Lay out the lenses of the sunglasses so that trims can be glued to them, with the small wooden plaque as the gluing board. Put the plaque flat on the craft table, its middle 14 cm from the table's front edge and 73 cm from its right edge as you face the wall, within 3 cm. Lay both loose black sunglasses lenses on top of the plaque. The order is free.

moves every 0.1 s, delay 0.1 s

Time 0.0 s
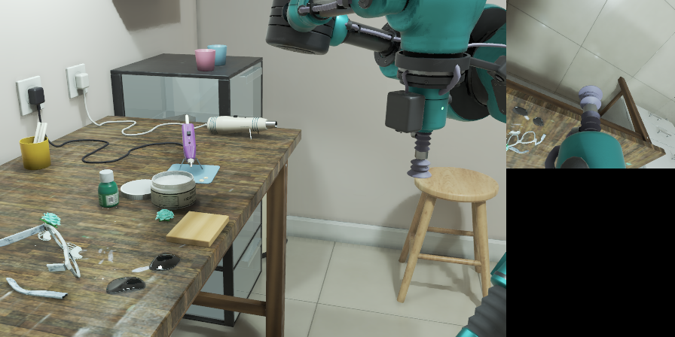C519 R544547387500600500549500413040e517512450

hold
R496502505500504500500
R489505513500509500500
R478509523500514500500
R469514533500518500500
R464517540500521500500
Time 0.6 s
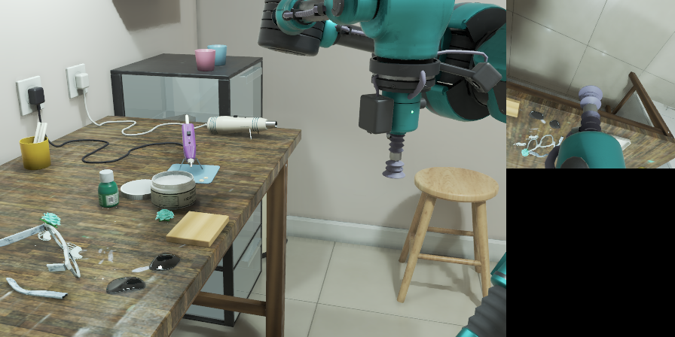C519 R535551396500600500531500405040e513514462

R462517543500524500500
R462517542500526500500
R462517542501528500500e499508548
R461517543501529500500e502508547
R461517543500529500500e505510546
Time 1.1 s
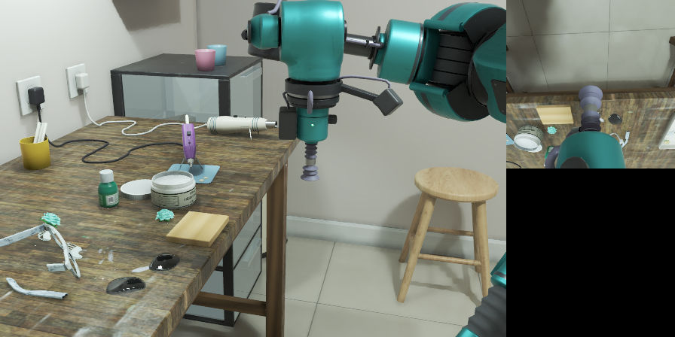C519 R514560420500600500481500402040e511521489

R462518542500529500500e508510541
R462518542501529500500e509509536
R462519542501528500500
R463521541500526500500
R464524540500524501500
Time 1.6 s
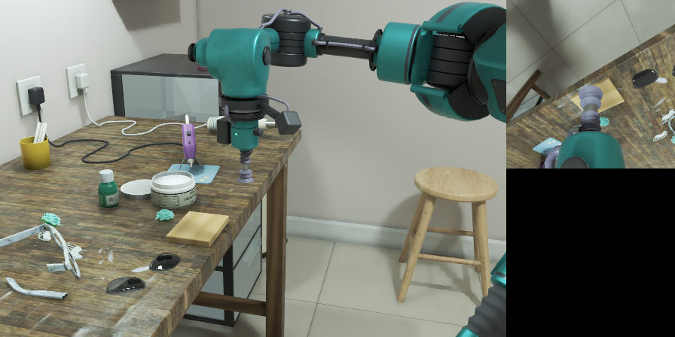C519 R493571443501600500433500426040e515526509

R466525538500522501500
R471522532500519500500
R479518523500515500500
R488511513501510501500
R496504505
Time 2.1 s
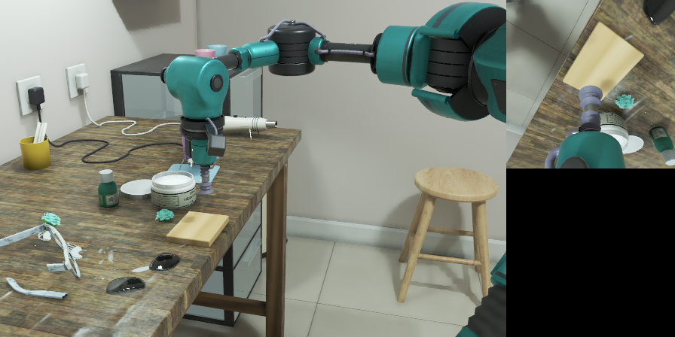C519 R480581458500600500413500451040e518531516

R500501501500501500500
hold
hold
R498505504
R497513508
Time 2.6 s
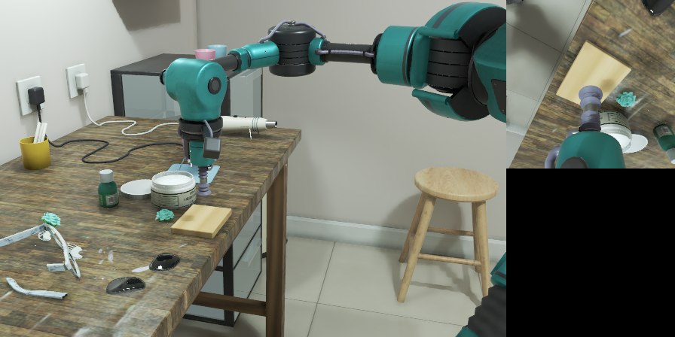C519 R479582459500600500413500451040e519531516

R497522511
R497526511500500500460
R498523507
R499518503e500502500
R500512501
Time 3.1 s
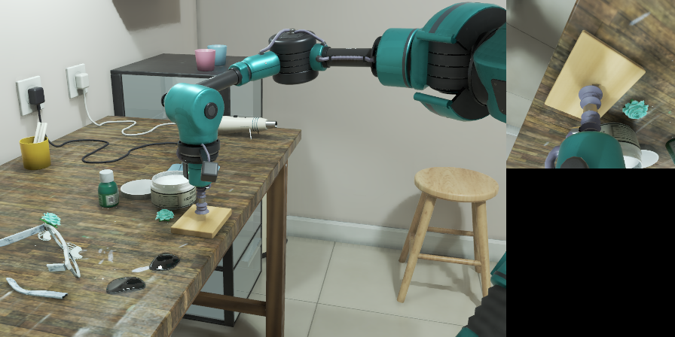C519 R478594463501600500413501451000e520534517

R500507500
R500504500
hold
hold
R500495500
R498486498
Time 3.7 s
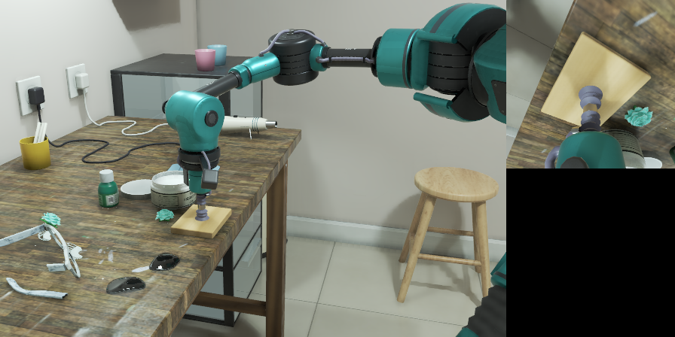C519 R478595463500600500413500451000e519534517

R487477492
R475475485
R465483478
R460493475
R459499474
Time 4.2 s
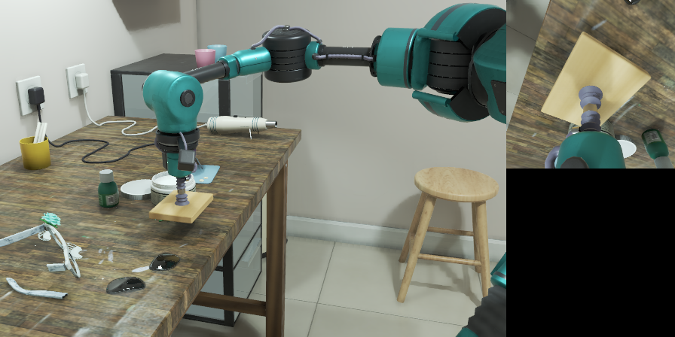C519 R466586456501600500413501451000e513533503

R462502476
R472506482
R482507489
R491505495
hold
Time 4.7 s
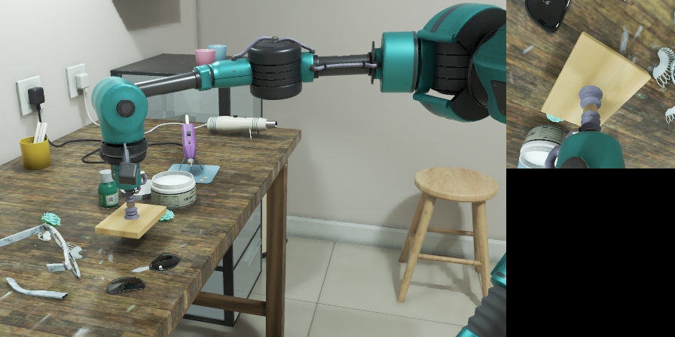C519 R451588446501600500413501452000e509535483

hold
hold
R500510501
R500519502
R500518502
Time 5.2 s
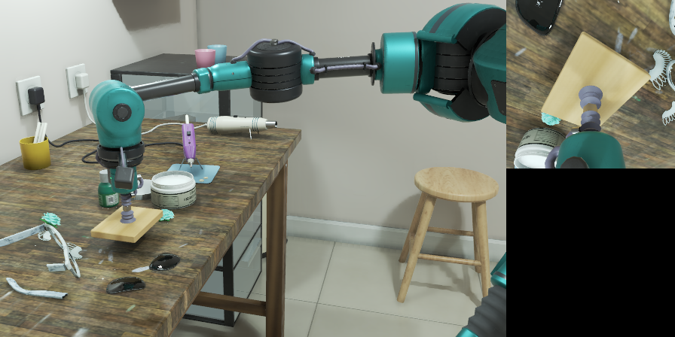C519 R450591446501600500413501451000e509538482

R500513501500500501530
R500507500
R500503500
hold
hold
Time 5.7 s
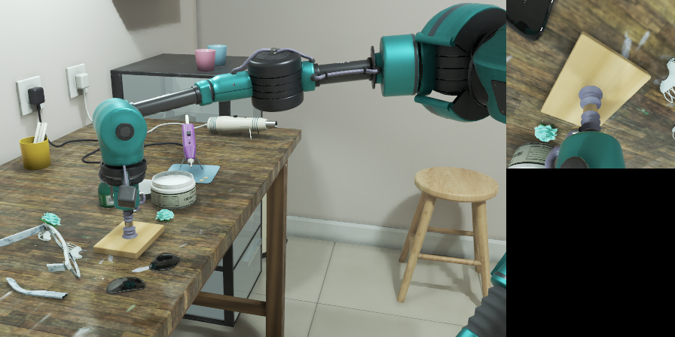C519 R450596446500600500413500451040e510539482

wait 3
R500491500
R503481498
R512474489
R523473480
R532481473
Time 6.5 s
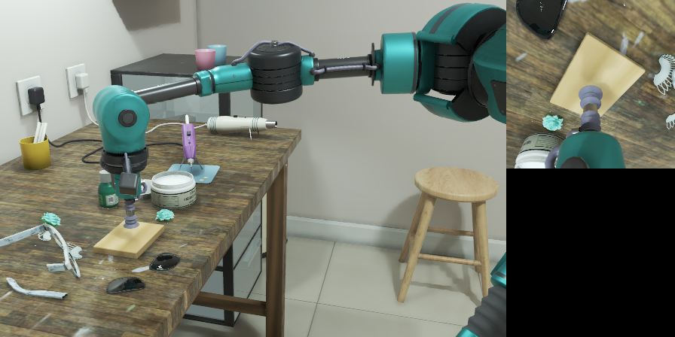C519 R454587443499600500413500451040e509534486

R535492470e501491505
R529498475
R520500483
R510501492
R503500497
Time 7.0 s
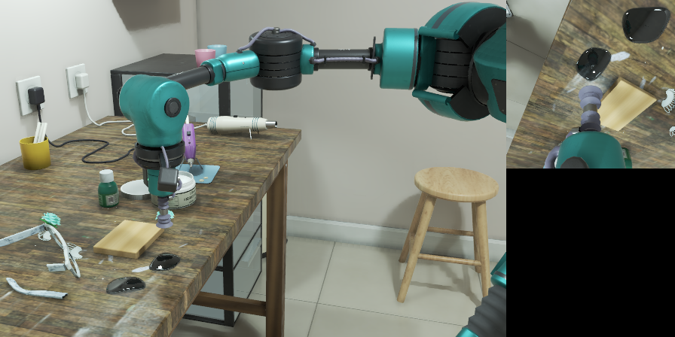C519 R469584431499600500413499451040e510531488

hold
hold
R498511500
R496523499500500499460
R495529499
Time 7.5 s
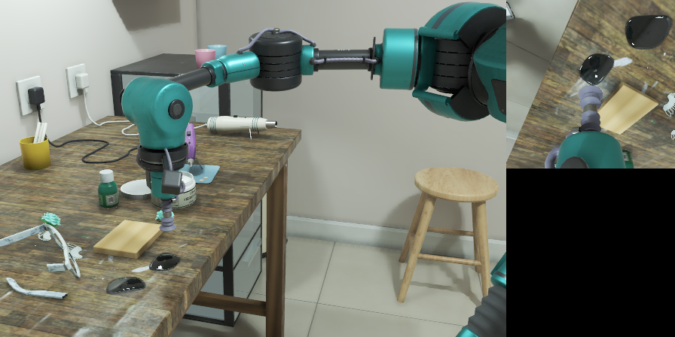C519 R468587431500600500413500451040e510534486

R497528499
R499521499
R499512500
R499505501
R500503501
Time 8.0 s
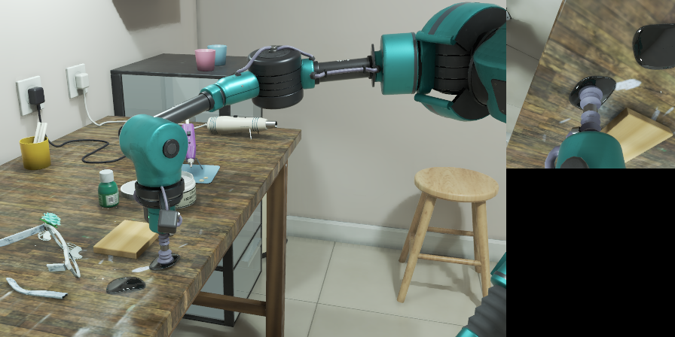C519 R467597430500600500413500451000e510538484

hold
hold
R500498501500500500500
R500492501500501500500
R499485501500507500500
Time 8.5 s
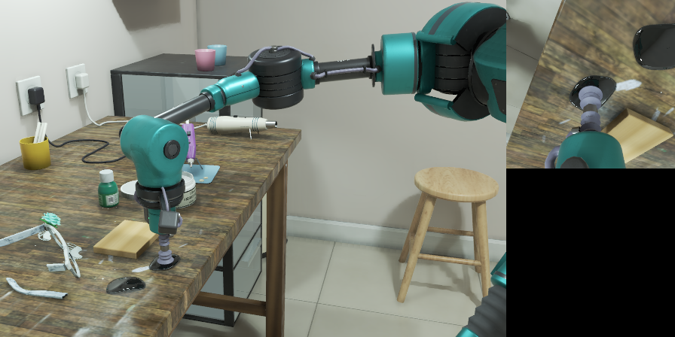C519 R467597430500600500413500451000e510538484

R497480504500515500500
R493479511500525500500
R488481518500533500500
R484487523500539500500
R482494526500543500500
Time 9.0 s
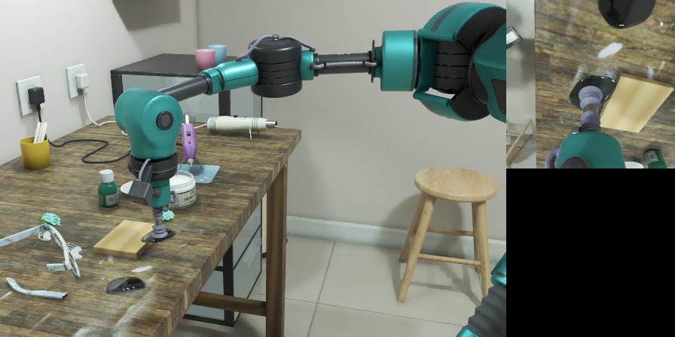C519 R463587436500600500400500493000e510534488

R481498528500545500500
R482501527501545500500
R484503523501543500500
R487505518500539500500
R492507512500532501500
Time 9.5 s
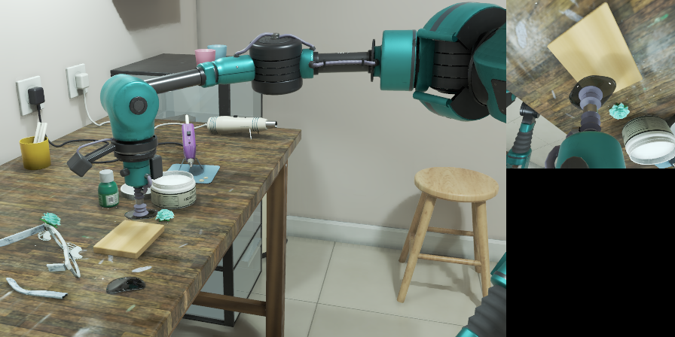C519 R454587450501600500428500569000e510535490

R496507507501525501500
R498504503500514500500
R499501500500505500500
hold
hold
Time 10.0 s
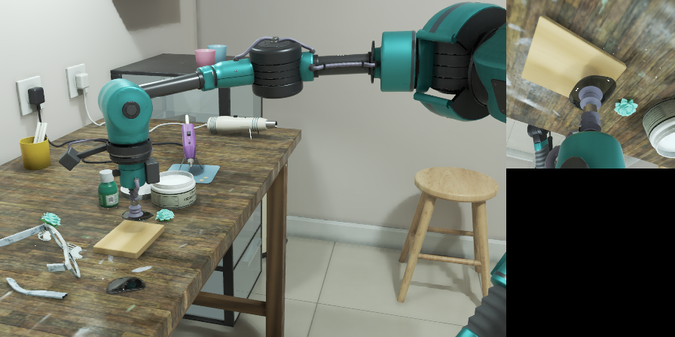C519 R452589453500600500453500588000e510535490

R500507500
R499514500
R499514500
R500509500500500500530
R500505500
